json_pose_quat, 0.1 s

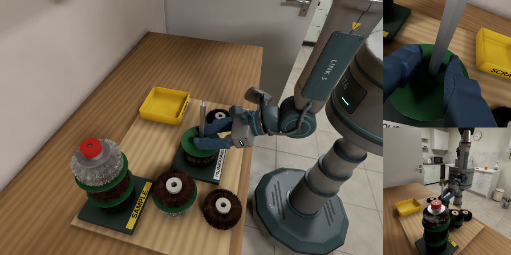R 618 211 973, 87 -13 -48, -14 -99 2, 33. Camera 604 626 1443, 7 -67 -74, -99 -11 1
{"arm": {"position": [0.618, 0.211, 0.973], "rotation": [0.046, 0.858, -0.053, 0.509], "gripper": 0.033}}

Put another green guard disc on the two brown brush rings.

{"arm": {"position": [0.618, 0.211, 1.011], "rotation": [0.046, 0.856, -0.052, 0.513], "gripper": 0.027}}
